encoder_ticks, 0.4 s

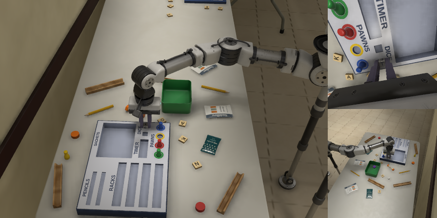R joints 13 96 -90 52 95 -93 -50, 897 156 47, 0 0 -100, 100 -1 0, 17. Torso joints 472. Base. Camera 797 1136 1056, 2 -73 -69, -100 -4 1
2195,3136,1021,2643,3126,988,1477,17,472,0,0,2048

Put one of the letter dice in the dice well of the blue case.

2194,3142,1025,2640,3128,981,1475,32,472,0,0,2048
